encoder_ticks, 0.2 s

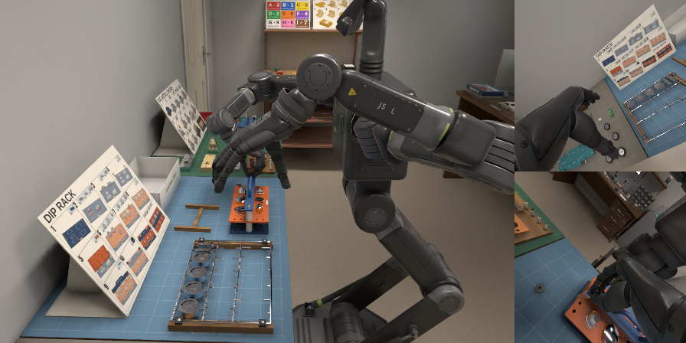R joints 88 30 -99 98 115 -102 -126, 340 -138 108, 0 0 -100, -96 -26 0, 12, tips 15 33 125, 23 61 126, 6 58 126, -10 42 62, -22 40 55. L joints 64 113 -35 116 106 -74 12, 304 473 370, 0 0 -100, -100 0 0, 96, tips 15 12 123, 21 -106 124, 4 -106 125, -13 -107 122, -28 -104 102. Torso joints 301. Base. Camera 274 1121 687, 3 -91 -42, -100 -4 0
3048,2387,925,3165,3356,887,618,12,15,33,125,23,61,126,6,58,126,-10,42,62,-22,40,55,2779,3336,1653,3367,3254,1201,2186,96,15,12,123,21,-106,124,4,-106,125,-13,-107,122,-28,-104,102,301,0,0,2048

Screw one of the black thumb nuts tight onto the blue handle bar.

3048,2387,924,3165,3356,887,617,0,20,45,122,19,55,124,5,51,124,-10,42,62,-21,41,55,2778,3336,1654,3367,3254,1201,2186,96,15,12,123,21,-106,124,4,-106,125,-13,-107,122,-28,-104,102,301,0,0,2048
